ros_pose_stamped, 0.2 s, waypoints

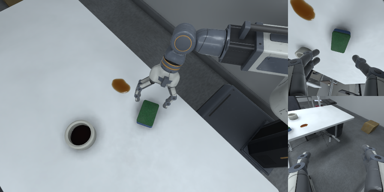R 604 -29 216, 49 66 -56, 83 -55 8, 126, tips 0 -75 146, 12 74 147, -12 74 147. L 408 535 116, -9 44 -89, -82 -54 -19, 84, tips 0 51 146, 12 -50 147, -12 -50 147. Camera 270 745 726, 25 -30 -92, -68 -73 5
right_pose: {position: {x: 0.6045, y: -0.0294, z: 0.2158}, orientation: {x: -0.769, y: -0.437, z: -0.427, w: 0.189}}
right_gripper: {position: 0.1261}
right_thumb: {thumb_x: 0.0000, thumb_y: -0.0749, thumb_z: 0.1456}
right_index: {index_x: 0.0115, index_y: 0.0736, index_z: 0.1467}
right_middle: {middle_x: -0.0115, middle_y: 0.0736, middle_z: 0.1467}
left_pose: {position: {x: 0.4077, y: 0.5347, z: 0.1159}, orientation: {x: -0.866, y: 0.444, z: 0.144, w: 0.182}}
left_gripper: {position: 0.0835}
left_thumb: {thumb_x: 0.0000, thumb_y: 0.0509, thumb_z: 0.1460}
left_index: {index_x: 0.0115, index_y: -0.0497, index_z: 0.1469}
left_middle: {middle_x: -0.0115, middle_y: -0.0497, middle_z: 0.1469}

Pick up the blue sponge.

right_pose: {position: {x: 0.6045, y: -0.0294, z: 0.2158}, orientation: {x: -0.768, y: -0.437, z: -0.428, w: 0.189}}
left_pose: {position: {x: 0.4094, y: 0.5351, z: 0.0988}, orientation: {x: -0.846, y: 0.471, z: 0.175, w: 0.179}}
left_gripper: {position: 0.0875}
left_thumb: {thumb_x: 0.0000, thumb_y: 0.0530, thumb_z: 0.1451}
left_index: {index_x: 0.0115, index_y: -0.0515, index_z: 0.1469}
left_middle: {middle_x: -0.0115, middle_y: -0.0515, middle_z: 0.1469}
